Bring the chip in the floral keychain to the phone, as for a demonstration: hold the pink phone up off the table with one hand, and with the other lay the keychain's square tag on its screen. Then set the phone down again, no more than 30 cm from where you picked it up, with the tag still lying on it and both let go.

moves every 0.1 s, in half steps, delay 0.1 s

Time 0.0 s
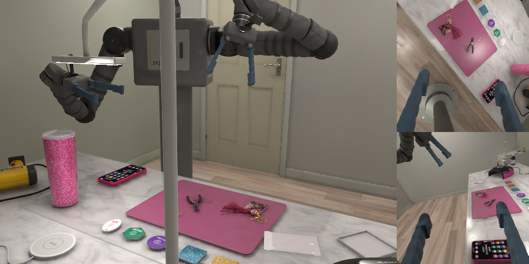C514 R420544544590520461459510409124e363579638 L520528518480591464406472482124e606502567

hold
Re482490507
Re455472517
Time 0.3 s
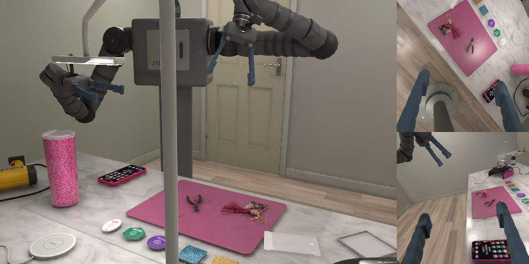C514 R420544544590520461459509409124e363579638 L520528518480591464406472482124e606502567

Re434456524
Re424446526
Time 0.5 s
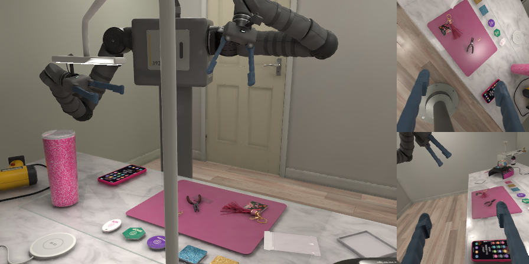C514 R420544544590520461459509409124e360577639 L520528518480591464406472482124e606502567

Re425440524
Re425434522
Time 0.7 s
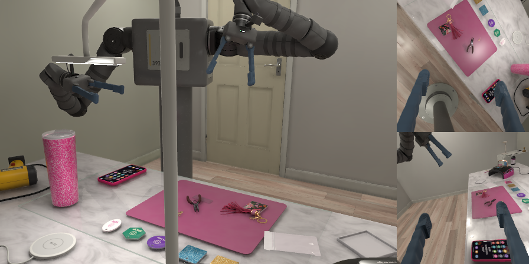C514 R420544544590520461459509409124e349569642 L520528518480591464406472482124e606502567

Re429430517
Re431428513
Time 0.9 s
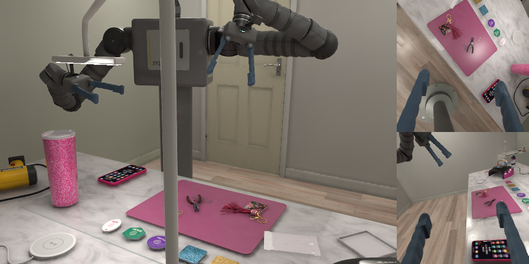C514 R420544544590520461459510409124e346566643 L520528518480591464406472482124e606502567

Re435426509
Re439422505
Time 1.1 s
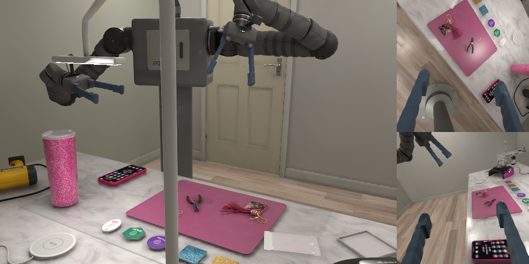C514 R420544544590520461459510409124e337556645 L520528518480591464406472482124e606502567

Re445422502
Re449422497
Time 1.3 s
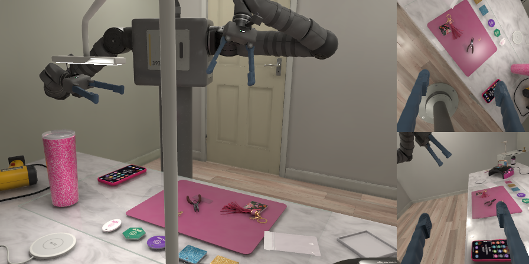C514 R420544544590520461459510409124e332549645 L520528518480591464406472482124e606502567

Re455424495
Re460426492
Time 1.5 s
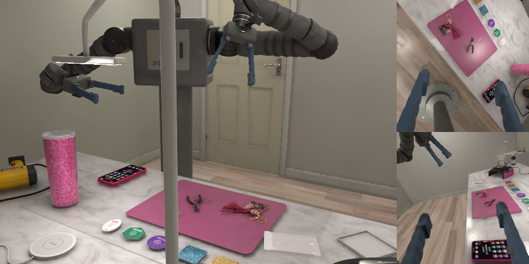C514 R420544544590520461459510409124e327542645 L520528518480591464406472482124e606502567

R500500500e465428490
Re470432487
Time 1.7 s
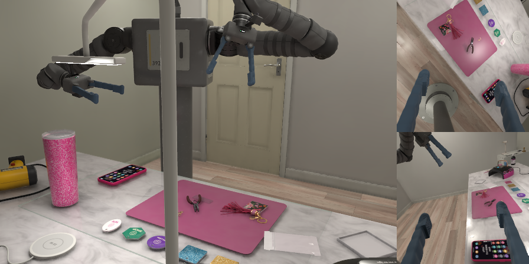C514 R420544544590520461459510409124e326539644 L520528518480591464406472482124e606502567

Re476438487
Re479444487
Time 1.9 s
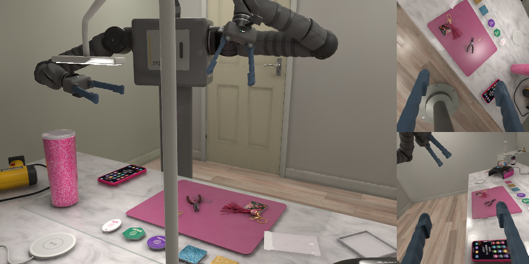C514 R420544544590520461459510409124e322530643 L520528518480591464406472482124e606502566

Re482448487
Re484454487
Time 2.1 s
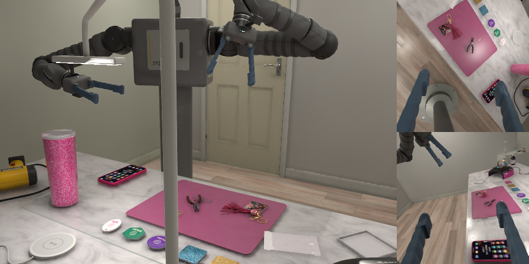C514 R420544544590520461459510409124e320525641 L520528518480591464406472482124e606502566

Re489458489
Re491462489
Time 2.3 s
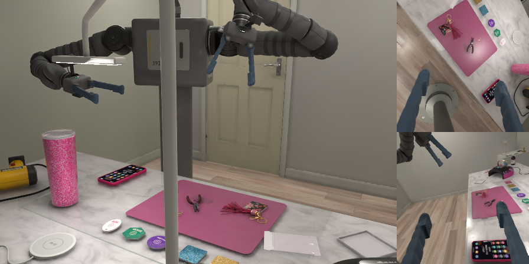C514 R420544544590520461459509409124e319521640 L520528518480591464406472482124e606502566

Re491466489
Re493470490
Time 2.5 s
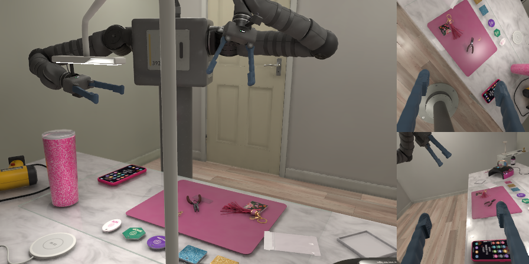C514 R420544544590520461459509409124e318518639 L520528518480591464406472482124e606502566

Re494472492
Re496474490
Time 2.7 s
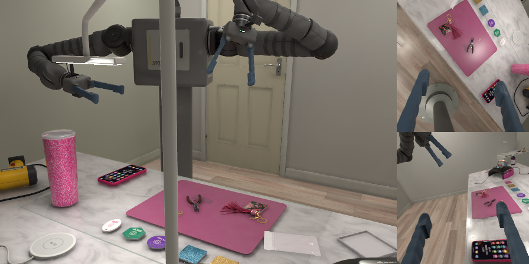C514 R420544544590520461459509409124e317515639 L520528518480591464406472482124e606502566

hold
Re497478492
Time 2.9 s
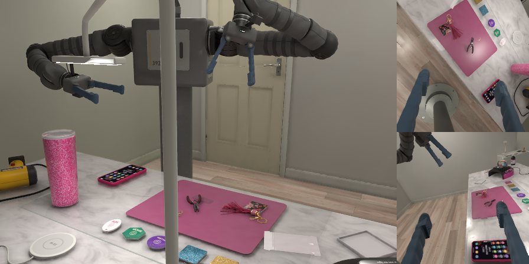C514 R420544544590520461459509409124e317514638 L520528518480591464406472482124e606502567

hold
R499502499500502500476e497478492 L501502499500502500460
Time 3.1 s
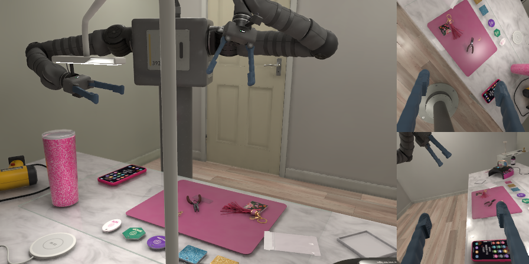C514 R420544544590520461459510409124e317513638 L520528518480591464406472482124e606502567

R499506493504508501500 L503512492501504499460
R498514482507516504500 L508524480500508497460
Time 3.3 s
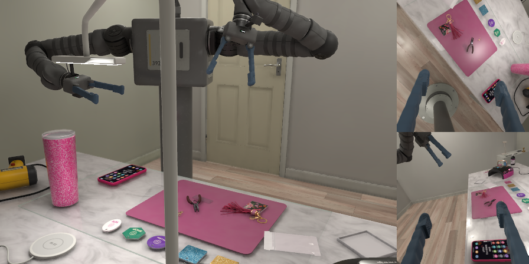C514 R420544544589520460457510410124e316510637 L520529518480591464405472483124e606502567

R498526470513526507500 L513540467500514494500
R498532465516532507500 L515548459500516494500
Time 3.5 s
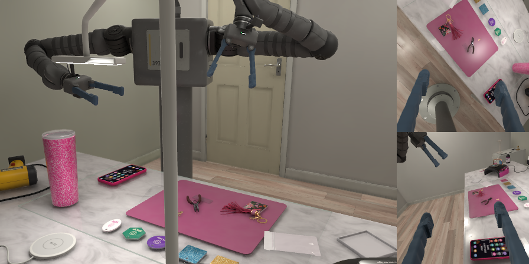C514 R420546541586523454451512414100e316510636 L521532515480591465405474486111e606503568

R498526470513528504500 L513542467500514494460
R500518480508518503500 L510528476500510497476
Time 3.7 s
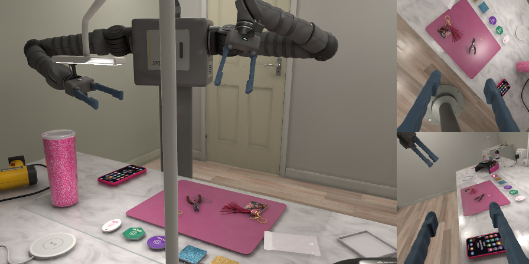C514 R420549539582527449444515418100e316510636 L522535512480592466404475490084e606504568

R500514486506512503500 L507518484500506497500
R500512489504510504500 L506516486500504497500
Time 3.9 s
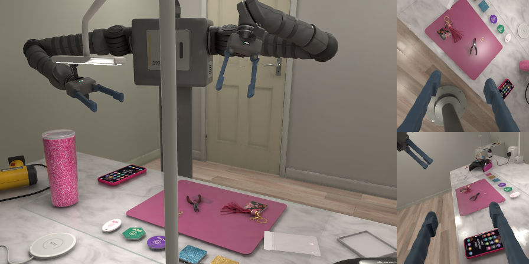C514 R420550537578529445439516422100e316509634 L523538510480592467403476493068e606504568

R500510489503510503500 L504516487500504497500
R503510489504510501500 L504516487500506497500
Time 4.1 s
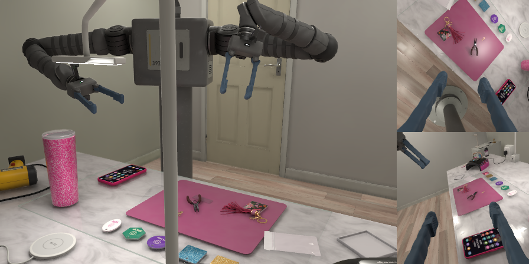C514 R420551536576530443437516424100e316508632 L523539509480592467403477494061e606505568

R503512489504510501500 L504516487
R503512489506512500500 L506518486499506499500
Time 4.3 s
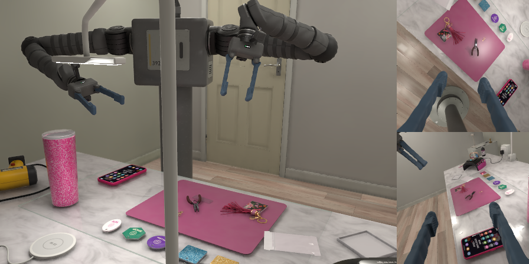C514 R421552535575531441435517426100e316505629 L524541508480593468403478496061e606505568

R500516489507514501500e505428443 L507522482500508497500
R497522486510518504500e510424433 L508528477500508497500
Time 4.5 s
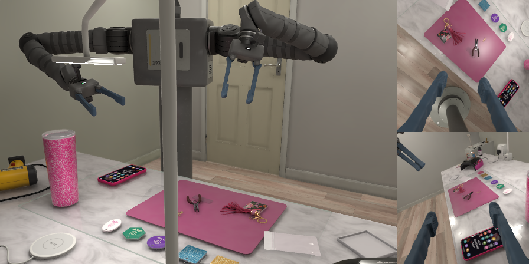C514 R421553534572532438432519429100e316500625 L524543507480593468402478498061e606506568

R497526483510520507500e512434433 L508530475500510497500
R498530482510522507500e515454433 L508534475500510497500
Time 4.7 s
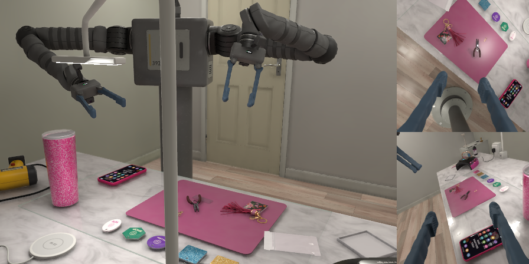C514 R421555532568534435427520434100e317494619 L525546504480593469402479501061e606507568

R503538477513528507500e522470421 L513542467500514494500
R507546473517534508500e529486408 L515554456501518493500
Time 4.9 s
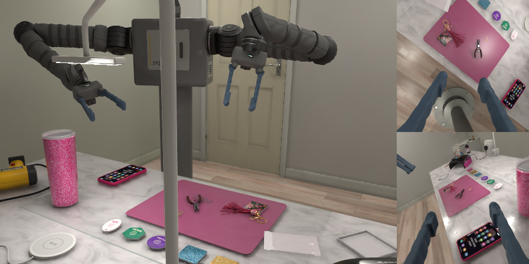C514 R421557531564537432424520439100e318492616 L526548502480593470402480504061e606507568

R511552474518538510500e533508401 L518562450501520493500
R514556477518540510500e538532402 L520566449501520493500
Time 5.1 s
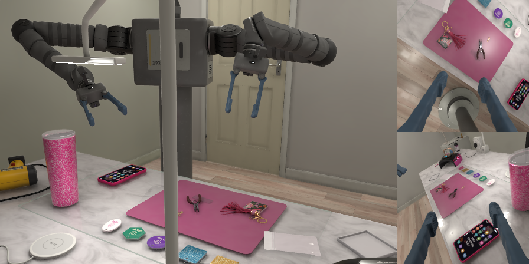C514 R422562528553543427415521451100e322491604 L527554497480594472402483511061e605509566

R515556482518540510500e542552406 L517566449500520492500
R514556483520542508500e545570412 L517566449500520492500
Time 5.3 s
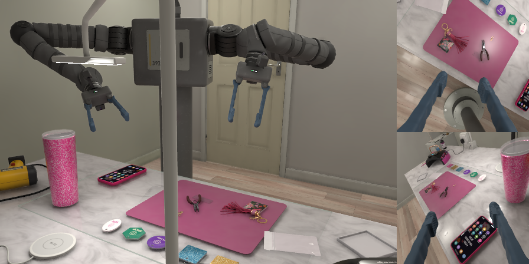C514 R423568526542549424409521463100e325495595 L529560492481595474403485517061e603512564

R515556487520542508500e552576413 L517566449500520492500
R516556490520540508500 L517566452500522492500
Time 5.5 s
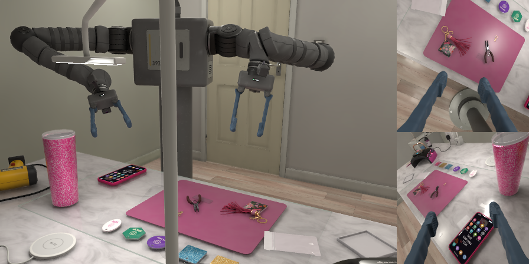C514 R424571525534553422406521473100e327498591 L530565489481595475403487522061e602513563

R517556491518540510500 L515566450499522493500
R517556494518540510500 L514568452500520492500
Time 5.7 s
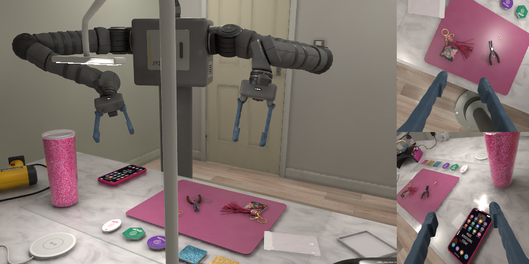C514 R426578523520560423402520490100e336507579 L532572483482596477405490530061e600516560

R517556497517540508500 L514568452500520492500
R516556499517542508500 L513570453500520492500
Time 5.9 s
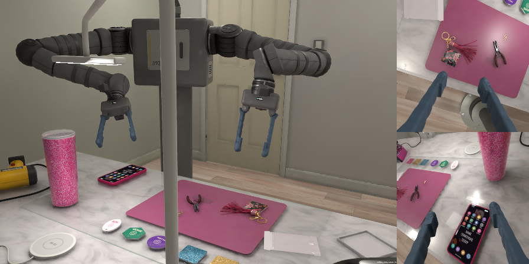C514 R428582523512564424402518500100e339510575 L533577480483596478407491535061e598517559

R514556500517542508500 L511570455500520492500
R516556501518540510500 L510572456500520492500
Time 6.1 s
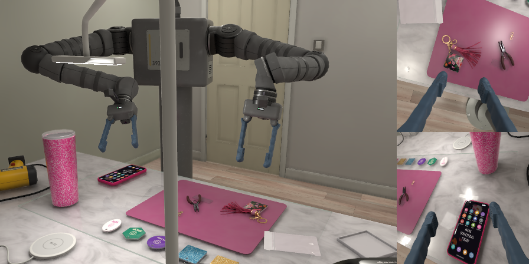C514 R429587523501568427402515513100e347516569 L534583476484597479409493541061e596520556

R511556503518540510500 L508572458500520492500
R508556503518540510500 L505570460499520493500
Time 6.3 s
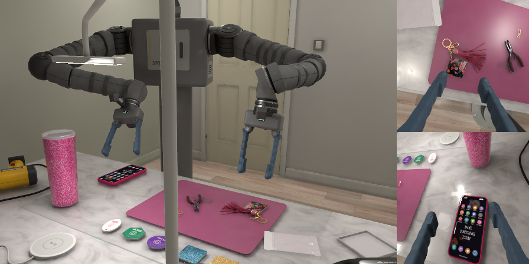C514 R430592523490572431404511526100e355521565 L535590472485597481412496547061e593522554

R506550503517538508500e573534469 L503564466500520494500
R501544504516536507500 L498554473500520494500
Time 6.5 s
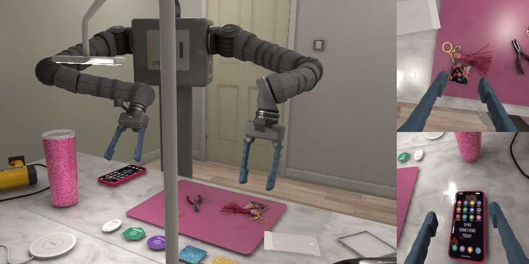C514 R431598523477576439409506541100e365528560 L535598468486597482416497554061e588526550

R501530504513528507500 L497540483500514494500
R499520504510518504500 L496526490499510496500
